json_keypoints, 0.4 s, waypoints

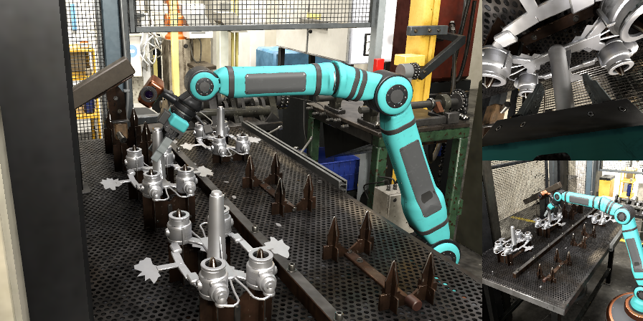R 780 553 1052, 47 35 -81, -60 80 0, 75. Camera 33 1710 1480, 37 -87 -31, -92 -40 1
{"arm": {"points": [724.4, 511.5, 1150.0, 808.8, 515.2, 1052.4, 752.2, 591.2, 1052.5]}}

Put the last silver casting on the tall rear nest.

{"arm": {"points": [701.5, 494.4, 1189.4, 785.8, 498.2, 1091.8, 729.3, 574.2, 1091.8]}}
